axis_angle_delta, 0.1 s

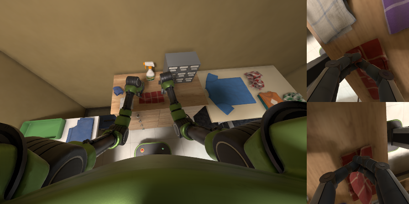R 581 -130 238, -19 2 -98, -98 11 19, 0, tips 0 -7 144, 12 -2 144, -12 1 146. L 572 75 237, -12 8 -99, 83 -55 -14, 0, tips 0 5 145, 12 -2 147, -12 -4 146. Base. Camera 98 -5 1015, 45 -4 -89, -8 -100 0

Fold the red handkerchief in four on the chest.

right position: 1.6 0.0 -2.4; rotation: 0.16 0.98 -0.08 6.1; thumb: 0.0 1.7 -1.0; index: 0.0 -1.0 -0.6; middle: 0.0 -1.6 -0.8
left position: 1.6 0.0 -2.3; rotation: 0.64 0.77 0.00 4.4; thumb: 0.0 -2.1 -1.2; index: 0.0 1.7 -0.9; middle: 0.0 1.6 -0.9
base: 0.0 0.0 0.0
